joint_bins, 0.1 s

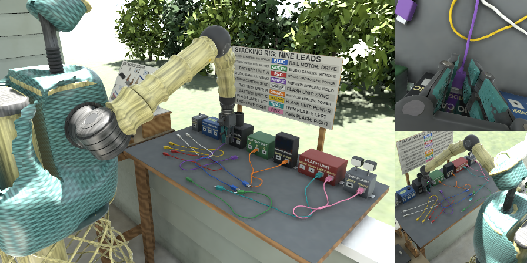R joints 119 4 26 82 -35 -46 38, 845 -48 51, 0 0 -100, 4 100 0, 19. Torso joints 658. Base. Camera -338 -1051 739, 64 67 -38, 71 -70 -2

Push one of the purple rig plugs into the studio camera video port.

127 128 129 126 128 127 128 0 128 128 128 128
